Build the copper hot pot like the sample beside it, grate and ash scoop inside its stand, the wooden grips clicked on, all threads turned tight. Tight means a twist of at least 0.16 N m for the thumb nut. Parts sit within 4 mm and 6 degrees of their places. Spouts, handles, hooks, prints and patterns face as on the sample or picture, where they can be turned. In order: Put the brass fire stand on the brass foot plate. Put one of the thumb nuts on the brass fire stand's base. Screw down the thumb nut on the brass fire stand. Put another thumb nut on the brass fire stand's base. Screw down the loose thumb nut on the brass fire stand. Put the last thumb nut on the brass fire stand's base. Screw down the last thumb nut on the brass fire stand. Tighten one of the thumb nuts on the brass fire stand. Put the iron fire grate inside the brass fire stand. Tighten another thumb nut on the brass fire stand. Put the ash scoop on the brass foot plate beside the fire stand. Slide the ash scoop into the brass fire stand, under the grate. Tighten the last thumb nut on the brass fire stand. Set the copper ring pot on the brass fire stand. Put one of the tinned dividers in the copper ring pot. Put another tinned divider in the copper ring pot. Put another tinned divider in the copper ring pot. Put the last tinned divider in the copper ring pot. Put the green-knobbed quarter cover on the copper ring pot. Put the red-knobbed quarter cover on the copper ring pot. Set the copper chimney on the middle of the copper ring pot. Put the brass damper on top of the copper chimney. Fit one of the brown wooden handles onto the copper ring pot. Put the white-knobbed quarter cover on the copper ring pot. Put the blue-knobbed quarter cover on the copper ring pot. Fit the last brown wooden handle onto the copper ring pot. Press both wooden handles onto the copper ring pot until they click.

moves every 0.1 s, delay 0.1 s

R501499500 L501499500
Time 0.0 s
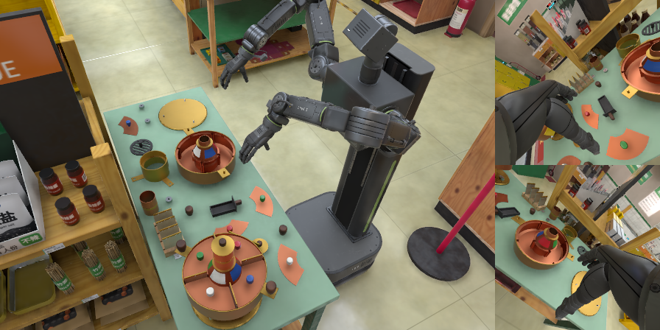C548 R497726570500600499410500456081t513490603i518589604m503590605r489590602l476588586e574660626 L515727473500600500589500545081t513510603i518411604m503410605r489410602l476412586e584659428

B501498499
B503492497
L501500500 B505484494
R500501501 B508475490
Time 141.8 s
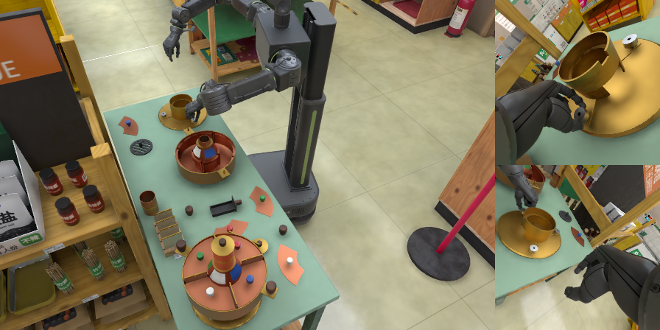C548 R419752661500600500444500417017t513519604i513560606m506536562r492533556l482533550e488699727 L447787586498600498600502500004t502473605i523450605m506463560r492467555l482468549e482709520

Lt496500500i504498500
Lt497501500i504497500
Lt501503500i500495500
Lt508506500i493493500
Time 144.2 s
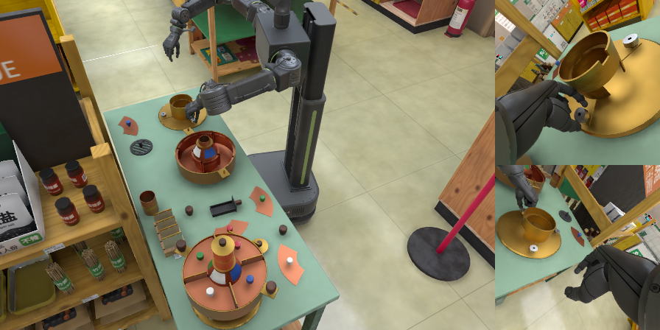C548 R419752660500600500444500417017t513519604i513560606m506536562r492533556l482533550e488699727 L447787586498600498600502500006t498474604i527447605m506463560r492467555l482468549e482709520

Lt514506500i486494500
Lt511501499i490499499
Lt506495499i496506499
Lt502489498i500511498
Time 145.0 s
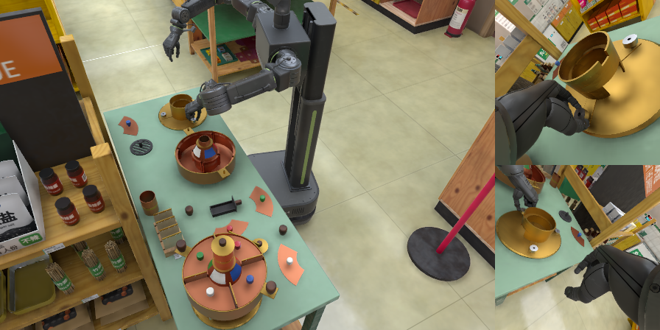C548 R419752661500600500444500417017t513519604i513560606m506536562r492533556l482533550e488699727 L447787586498600498600502500010t513477605i513444605m506463560r492467555l482468549e482709520

Lt497487496i504512496
Lt496486497i504512496
Li503513496
Lt499485498i502513497
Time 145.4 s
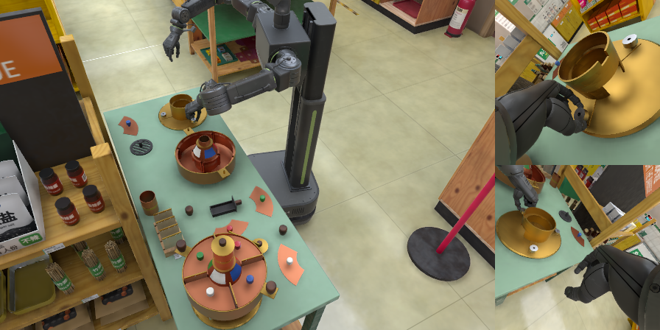C548 R419752661500600500444500417017t513519604i513560606m506536562r492533556l482533550e488699727 L447787587498600498600502500009t507476604i519446605m506463560r492467555l482468549e482709520

Lt500485498
Lt502485498i499512497
Lt497497500i503501500
Lt495500500i504498500
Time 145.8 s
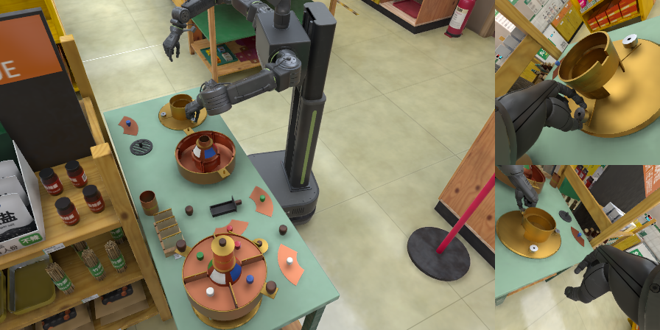C548 R419752661500600500444500417017t513519604i513560606m506536562r492533556l482533550e488699727 L447787586498600498600502500003t501472605i524450605m506463560r492467555l482468549e482709520

Lt497502499i503496500
Lt502504499i498494500
Lt509507500i491493500
Lt514507500i487494500
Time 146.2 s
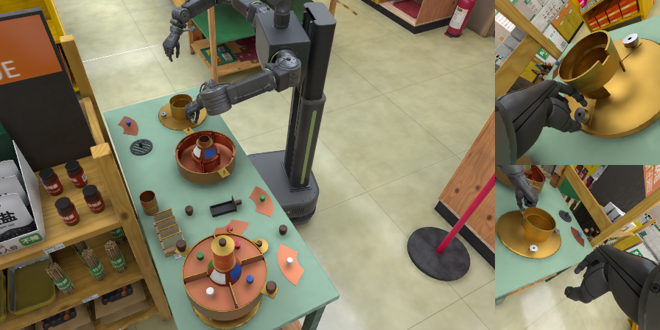C548 R419752660500600500444500417017t513519604i513560606m506536562r492533556l482533550e488699727 L447787586498600498600502500008t500475604i525445605m506463560r492467555l482468549e482709520

Lt513504500i489497500
Lt508498499i494503499
Lt503491498i498509498
Lt501487498i501513498
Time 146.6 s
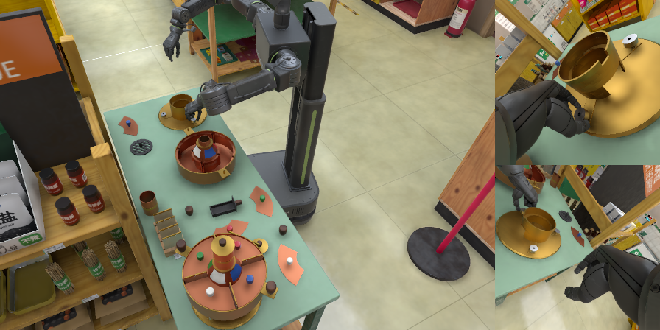C548 R419752661500600500444500417017t513519604i513560606m506536562r492533556l482533550e488699727 L447787586498600498600502500011t514477604i513444605m506463560r492467555l482468549e482709520

Lt498489498i502512498
hold
Lt497489497
Lt497488497i503511497
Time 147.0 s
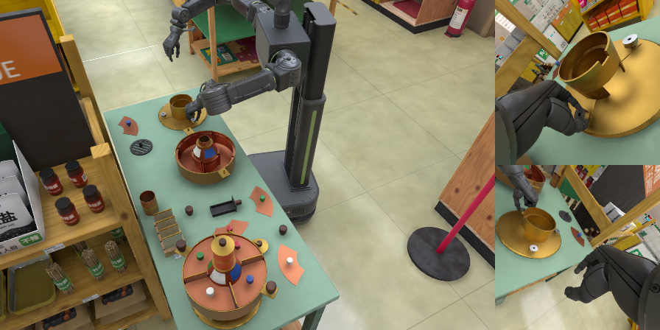C548 R419752661500600500444500417017t513519604i513560606m506536562r492533556l482533550e488699727 L447787586498600498600502500010t512476604i513445605m506463560r492467555l482468549e482709520

Lt497487497i504512496
Lt497486497i504512496
Lt498485497i503512496
Lt500485498i502512497
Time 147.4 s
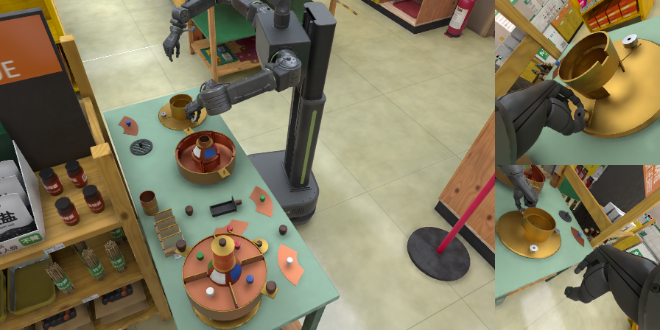C548 R419752661500600500444500417017t513519604i513560606m506536562r492533556l482533550e488699727 L447787586498600498600502500007t505475604i520447605m506463560r492467555l482468549e482709520

Lt501485498i500512497
Lt497496500i503502500
Lt496499500i504499500
Lt496501499i504497500
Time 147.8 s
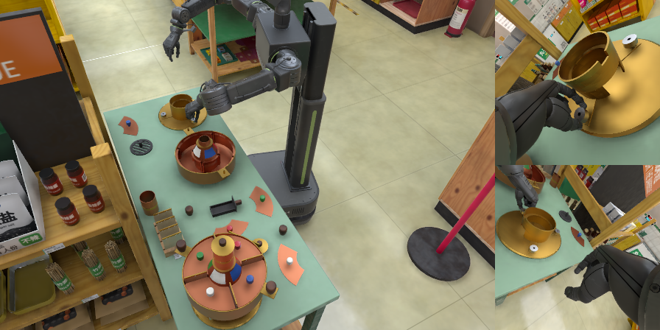C548 R419752661500600500444500417017t513519604i513560606m506536562r492533556l482533550e488699727 L447787586498600498600502500004t500473605i524450605m506463560r492467555l482468549e482709520

Lt500503499i501495500
Lt506506500i494493500
Lt512507500i488493500
Lt514505500i487495500
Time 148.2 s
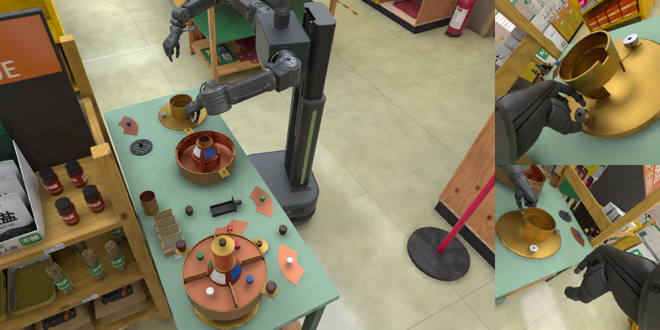C548 R419752661500600500444500417017t513519604i513560606m506536562r492533556l482533550e488699727 L447787586498600498600502500011t502477604i523443605m506463560r492467555l482468549e482709520

Lt510500500i492501500
Lt505494499i497507499
Lt502488498i501512498
Lt501487497i502512497
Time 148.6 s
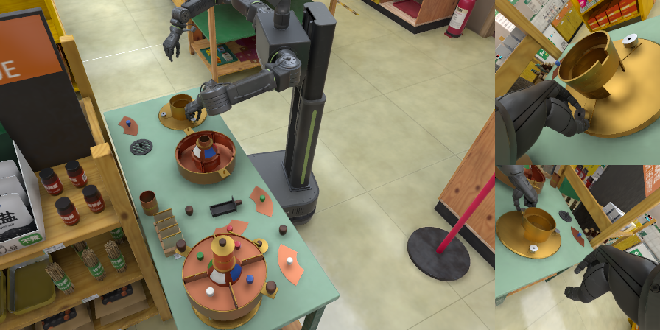C548 R419752661500600500444500417017t513519604i513560606m506536562r492533556l482533550e488699727 L447787586498600498600502500011t513477604i513444605m506463560r492467555l482468549e482709520

Lt498489497
Li502511497
Lt497488497i503511497
Lt497488497i504512497
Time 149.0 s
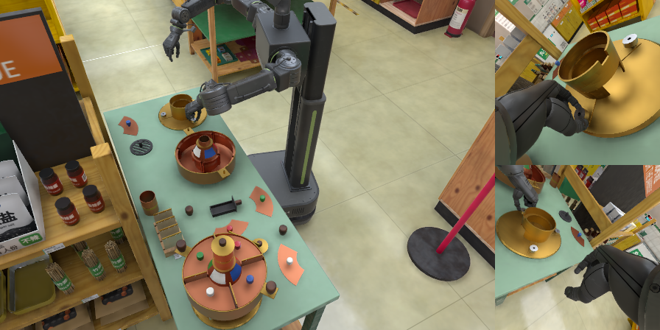C548 R419752661500600500444500417017t513519604i513560606m506536562r492533556l482533550e488699727 L447787586498600498600502500010t512476604i514445605m506463560r492467555l482468549e482709520

Lt497487497i504512497
Lt498486498i503512497
Lt499485498i501512497
Lt501485498i500512497
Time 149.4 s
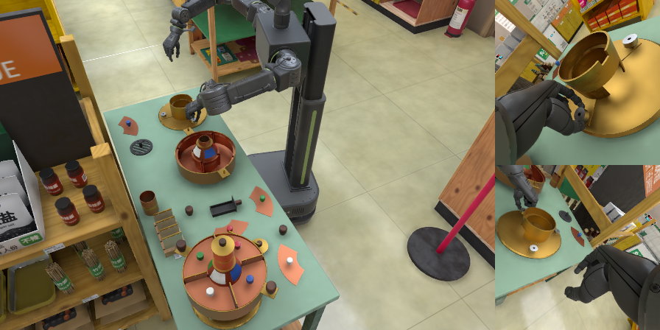C548 R419752661500600500444500417017t513519604i513560606m506536562r492533556l482533550e488699727 L447787586498600498600502500007t504475604i521448605m506463560r492467555l482468549e482709520

Lt503485498
Lt497498500i503500500
Lt496500500i505497500
Lt498502500i503496500
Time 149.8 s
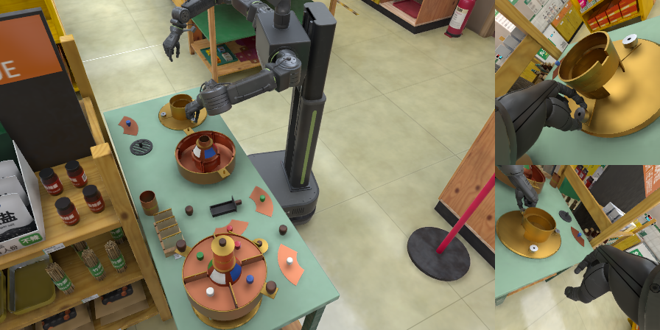C548 R419752661500600500444500417017t513519604i513560606m506536562r492533556l482533550e488699727 L447787586498600498600502500005t498473605i526449605m506463560r492467555l482468549e482709520

Lt504504500i498494500
Lt510507500i490493500
Lt514506500i486494500
Lt512502499i489498500
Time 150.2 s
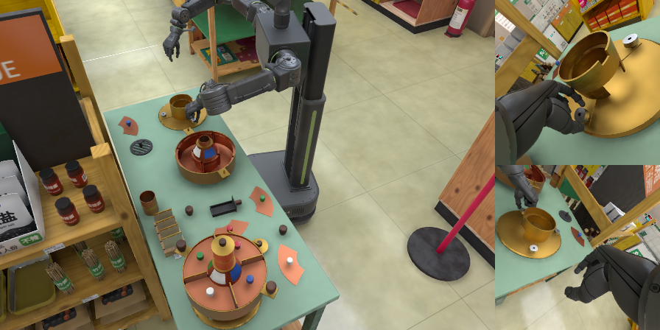C548 R419752661500600500444500417017t513519604i513560606m506536562r492533556l482533550e488699727 L447787586498600498600502500013t505478605i520442605m506463560r492467555l482468549e482709520

Lt507496498i495504499
Lt503490498i500510498
Lt501487498i501513498
Lt499488498i502512498
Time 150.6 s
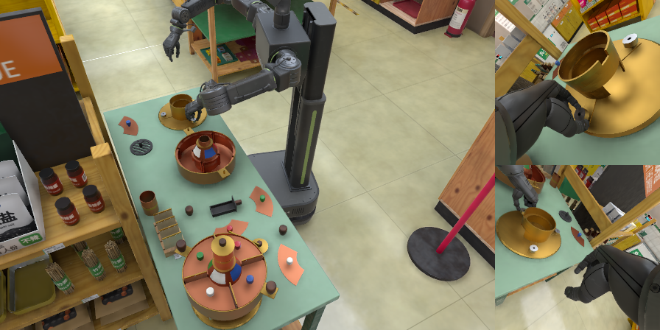C548 R419752661500600500444500417017t513519604i513560606m506536562r492533556l482533550e488699727 L447787586498600498600502500011t513477604i513444605m506463560r492467555l482468549e482709520

Lt498489497i502511497
Lt498488497i503511497
Lt497487497i503512497
L501500499t497486497i504512496
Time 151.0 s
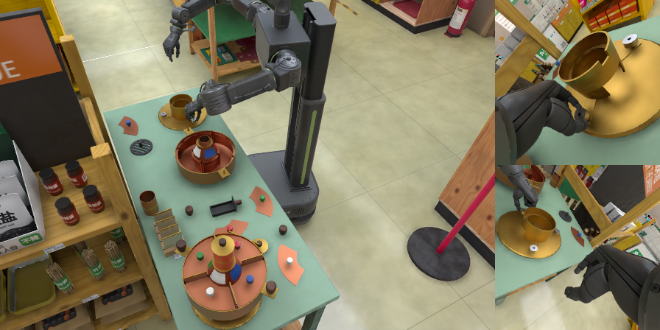C548 R419752661500600500444500417017t513519604i513560606m506536562r492533556l482533550e488699727 L447787586498600498600502500010t510477604i515445606m506463560r492467555l482468549e482709520

Lt498485497i504512496
Lt499485497i503513496
Lt500484498i501513497
hold
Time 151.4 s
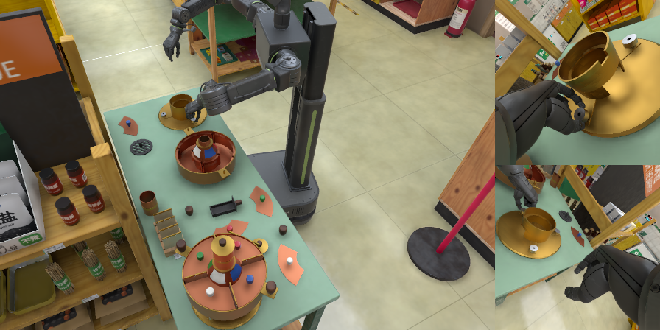C548 R419752661500600500444500417017t513519604i513560606m506536562r492533556l482533550e488699727 L447787586498600498600502500006t504474604i522448605m506463560r492467555l482468549e482709520

Lt497497500i502501500
Lt496500499i504498500
Lt497501499i504497500
Lt501503500i500495500
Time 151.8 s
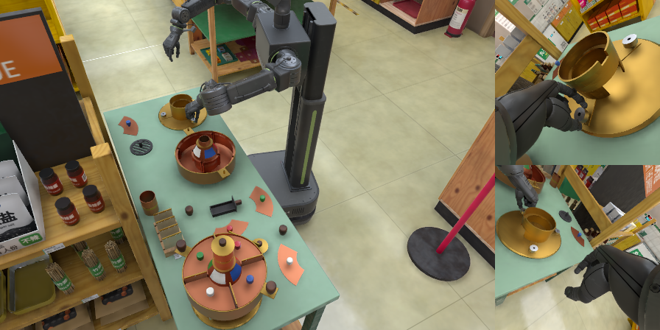C548 R419752661500600500444500417017t513519604i513560606m506536562r492533556l482533550e488699727 L447787586498600498600502500005t499474604i526449605m506463560r492467555l482468549e482709520

Lt508506500i493493500
Lt513507500i487493500
Lt513505500i487495500
Lt508499499i492501499
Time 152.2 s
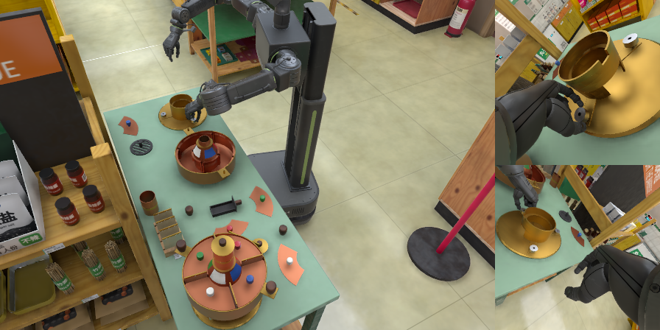C548 R419752661500600500444500417017t513519604i513560606m506536562r492533556l482533550e488699727 L447787586498600498600502500015t509479604i517441605m506463560r492467555l482468549e482709520

Lt504492499i498508499
Lt501487498i501513498
Lt498488498i502513498
Li502512497
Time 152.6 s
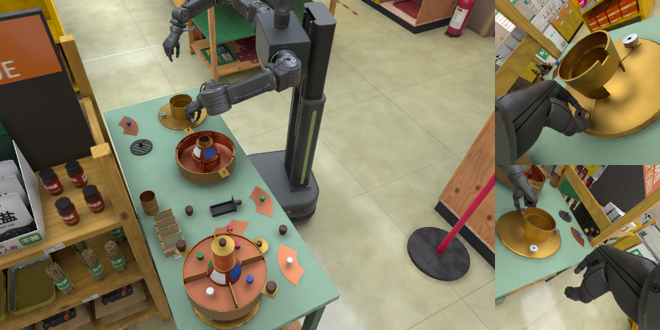C548 R419752661500600500444500417017t513519604i513560606m506536562r492533556l482533550e488699727 L447787586498600498600502500011t514477604i513444605m506463560r492467555l482468549e482709520

Lt497489497
Lt497488497i503512497
Lt497487497i504512497
Lt498486497i505513496
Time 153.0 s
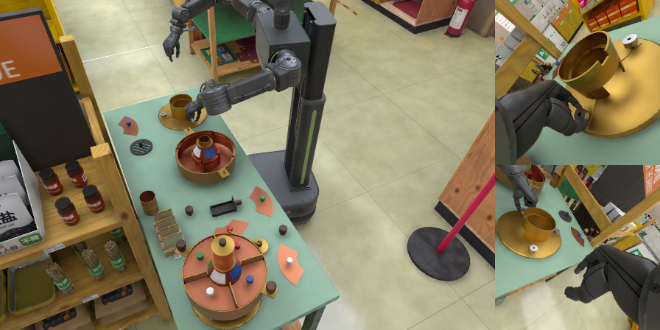C548 R419752661500600500444500417017t513519604i513560606m506536562r492533556l482533550e488699727 L447787586498600498600502500010t509476604i515445606m506463560r492467555l482468549e482709520

Lt499485497
Lt500485498i501513497
Li500512497
Lt498496500i503502500
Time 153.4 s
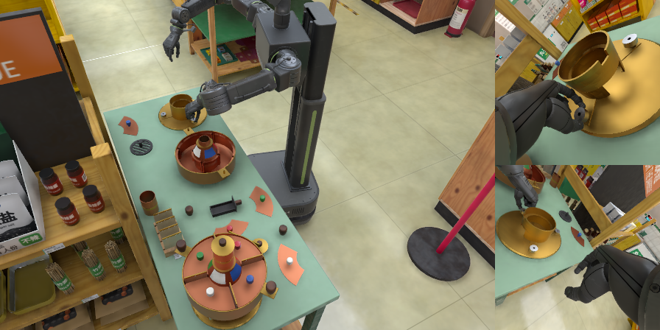C548 R419752661500600500444500417017t513519604i513560606m506536562r492533556l482533550e488699727 L447787586498600498600502500005t502473604i522449605m506463560r492467555l482468549e482709520

Lt497499500i504499500
Lt496501500i504498500
Lt498502500i501496500
Lt505506500i496494500
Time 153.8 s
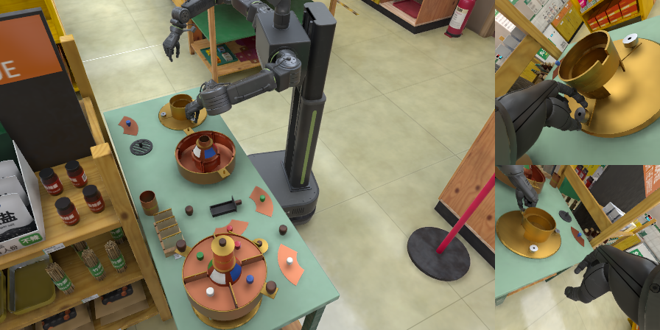C548 R419752660500600500444500417017t513519604i513560606m506536562r492533556l482533550e488699727 L447787586498600498600502500005t498473604i527447605m506463560r492467555l482468549e482709520

Lt512507500i489493500
Lt514506500i486495500
Lt510501499i490499500
Lt505495498i496505499
